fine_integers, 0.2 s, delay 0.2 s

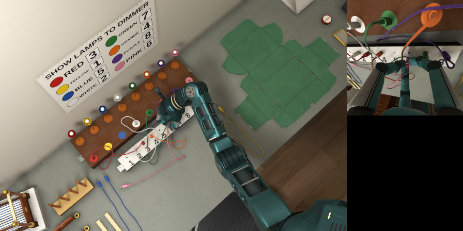R 534 -256 848, 1 23 -97, -86 -49 -13, 4, tips 0 -6 151, 16 9 151, -5 3 152. Base. Camera 352 89 2211, 13 -27 -96, -91 -41 0
53427,-25621,84783,-25408,14596,1529,387,0,-627,15149,1600,924,15137,-516,298,15154,0,0,0

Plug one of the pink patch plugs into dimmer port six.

51925,-25075,85160,-25397,14593,1561,2976,0,2123,13149,-1752,-978,12486,2785,-1603,11953,5,2,1
